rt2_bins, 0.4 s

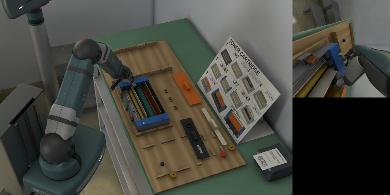R 40 650 57, 47 35 -81, -69 72 -9, 26, tips 16 18 106, 16 75 107, 6 43 74. Base. Camera 674 -641 1386, -29 65 -71, 92 40 0

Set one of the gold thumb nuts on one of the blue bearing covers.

0 128 128 143 128 128 128 185 128 128 128 128 128 128 128 128 129 128 128 128
